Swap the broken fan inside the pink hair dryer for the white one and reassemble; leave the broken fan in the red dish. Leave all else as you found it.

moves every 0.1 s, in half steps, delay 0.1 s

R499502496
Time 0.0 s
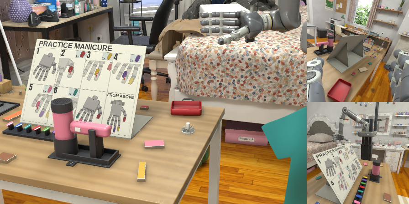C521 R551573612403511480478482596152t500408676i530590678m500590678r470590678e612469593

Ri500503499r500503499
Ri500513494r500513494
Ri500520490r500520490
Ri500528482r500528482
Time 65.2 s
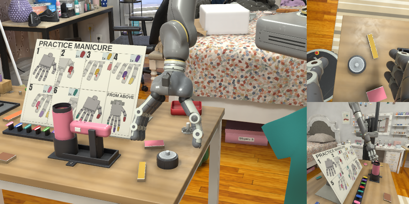C521 R504619501487590458405500530134t500419676i530577678m500577678r470577678e539468565

R500422500t500507500i500489500m500488500r500488500
R500412500501500501500t500507500i500488500m500488500r500488500
R493416501503496503500t500507500i500488500m500488500r500488500e552416424
R484430504507490504500t500508500i500488500m500488500r500488500e545432425
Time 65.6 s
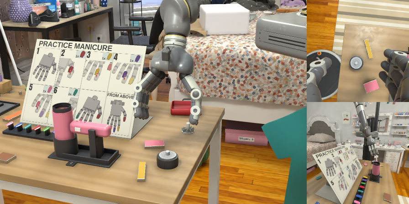C521 R504601501485590459405498530111t500428676i530564678m500562678r470562678e550450553

R473448503510484510500t500508500i500488500m500488500r500488500e531456443
R466468507512482513500t500509500i500488500m500488500r500488500e517474459
R460484510517478515500t500510500i500489500m500495500r500495500
R456494511518474516500t500511500i500495500m500495500r500495500
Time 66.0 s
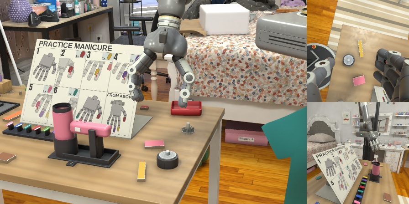C521 R497593503482592465402487515089t500437676i530549678m500549678r470549678e555443543

R452500510519472518500t500511500i500496500m500497500r500496500
R453502511521472516500t500511500
R454500510521474516500t500499500i500499500m500499500r500499500
R454498510521474516500t500505500i500495500m500495500r500496500
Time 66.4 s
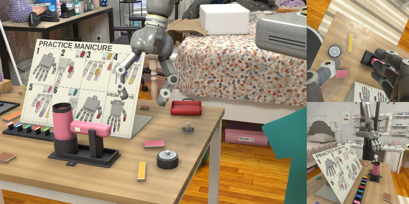C521 R487593505478594473403475494076t500447676i530546678m500547678r470546678e553444538

R456498511522472515500t500503500i500499500m500499500r500499500
R454498510522472515500
R453500508524474513500t500504500r500501500
R454500510524474513500t500506499i500498500m500497500r500498500
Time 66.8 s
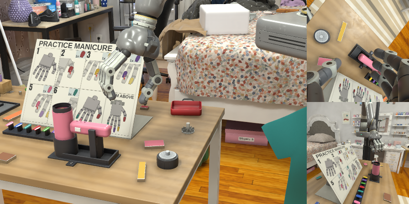C521 R475593508471594484412467466072t500450676i530545678m500545678r470545678e550445528

R454500510524472513500t500503500i500501500m500501500r500501500
R454500513524472511500t500501500m500501500
R456500511525474509500
R454500510525474509500
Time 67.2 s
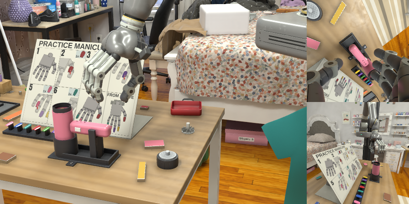C521 R465593510465594494425468442069t500452676i530545678m500545678r470545678e547448519

R454500510525474509500
R454500513525474509500
R456500511527474508500
R456500509528474507500
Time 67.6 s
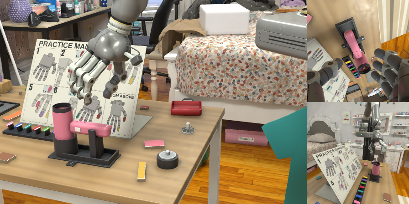C521 R454593513460591504441477423070t500452676i530545678m500545678r470545678e544452510

R456502509527474505500
R454504510527474505500
R460514510524478505500
R469528508520482503500
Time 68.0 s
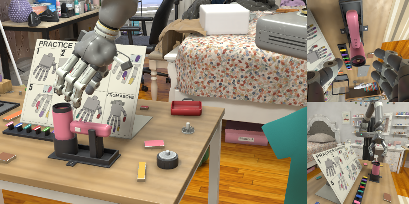C521 R444594515455588513458492410070t500452676i530545678m500545678r470545678e541459501

R476546506516486502500
R483562505511490503500
R493572504507496502500
R499572499t500504500i500496500m500496500r500496500
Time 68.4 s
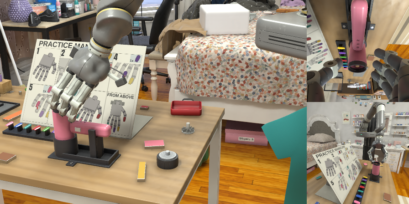C521 R440607516453587517465500406070t500452676i530545678m500545678r470545678e534470494

R501560499t500505500i500495500m500495500r500495500
R501544501i500495500m500495500r500495500
R501526501t500505500i500495500m500495500r500495500
R503514500t500505500i500495500m500495500r500495500
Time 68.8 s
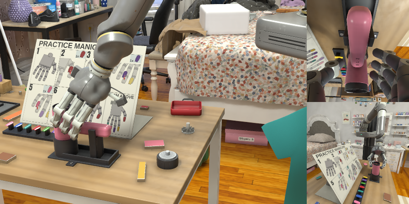C521 R440617516453586518465500406061t500456676i530541678m500541678r470541678e531477492

Rt500505500i500495500m500495500r500495500
Rt500506499i500497500
R500500500t500503500i500498500
Rt500507498i500496499m500496499r500496499
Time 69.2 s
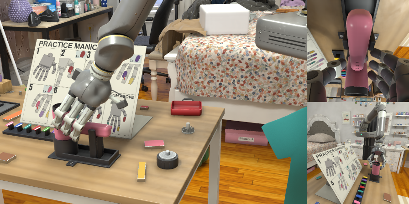C521 R440618516453586517465500406050t500462676i530536678m500536678r470536678e531478492

Rt500515496i500492498m500492498r500491498
Rt500523493i500488497m500488497r500487497
Rt500521493i500489497m500489497r500487497
Rt500519494i500489498m500489498r500484497
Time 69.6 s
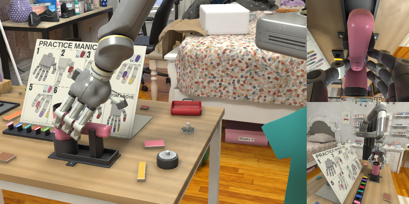C521 R440618516453586517465500406028t500474673i530525675m500525675r470534678e530478492

Ri500492499m500492499r500482496
Rr500480496
Rt500518494i500493499m500494499r500479495
Rt500519494m500494499
Rm500494499
hold
R500498500
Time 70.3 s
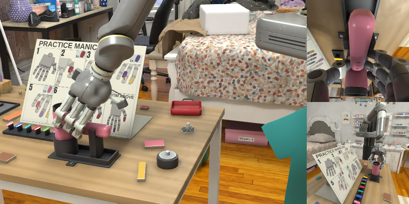C521 R441618516453586517466500406025t500474674i530522676m500522676r470533678e531478492

R500494500
R499484501
R500468500
R500452500
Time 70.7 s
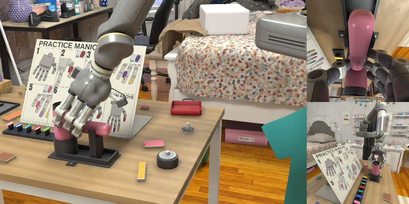C521 R440615516453586517465500406025t500474675i530522676m500522676r470532678e532476493

R500438500
R503428500499502499500
R506420500
R515424505496506498500
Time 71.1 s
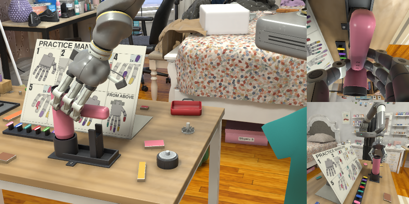C521 R441600516453587517465499406025t500474675i530523676m500522676r470532678e537465496

R528436509492510500500
R543452514487516498500
R557466517483522497500
R569476520479524495500
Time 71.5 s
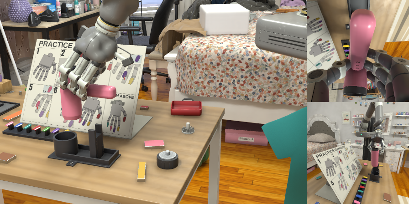C521 R450589519456589514454491412025t500474675i530523676m500522676r470532678e545453503

R576484522478526494500
R578486525478530494500
R580488524479530492500
R580488524479530492500
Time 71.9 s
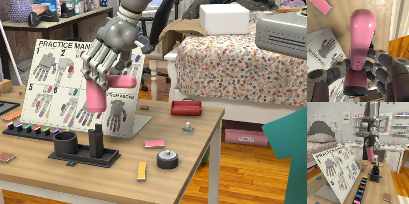C521 R467586524463592508435480426025t500474675i530523676m500522676r470532678e553443514

R576490528479530492500e537470548
R574492532479530492500e534474548
R571494535480530491500e532478549
R568496537480532491500e531482548
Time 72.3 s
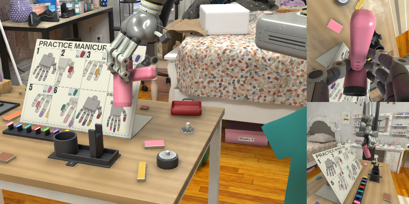C521 R484584531469595501419474447025t500474675i530523676m500522676r470532678e561437525

R565498540482532492500e530486546
R564498542483532491500e530488543
R562498543483532491500e529490539
R561500544483532491500e526492536
